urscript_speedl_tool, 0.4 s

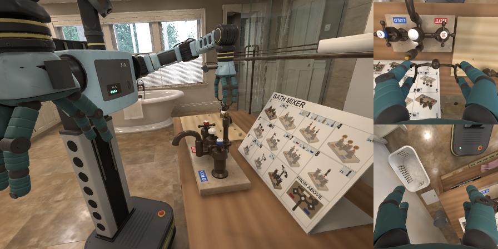R -187 112 212, 0 100 0, 29 0 96, 112, tips 19 -66 131, 19 66 131, -19 66 131, -19 -66 131. L 144 147 669, -1 100 0, -12 -1 99, 90, tips 18 53 131, 19 -53 132, -19 -53 131, -19 53 132. Base. Camera 416, -2 36 93, 100 7 0

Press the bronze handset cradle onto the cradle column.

speedl(in_tool([0.000, -0.001, 0.000, 0.00, 0.00, 0.00]), a=5) # right
rq_move(0) # right
set_thumb([0.000, 0.000, 0.000]) # right
set_index([0.000, 0.000, 0.000]) # right
set_middle([0.000, 0.000, 0.000]) # right
set_ring([0.000, 0.000, 0.000]) # right
speedl(in_tool([0.035, -0.127, -0.039, 0.00, 0.00, 0.00]), a=5) # left
rq_move(84) # left
set_thumb([0.000, 0.000, 0.000]) # left
set_index([0.000, 0.000, 0.000]) # left
set_middle([0.000, 0.000, 0.000]) # left
set_ring([0.000, 0.000, 0.000]) # left
set_base([0.000, 0.000, 0.000])
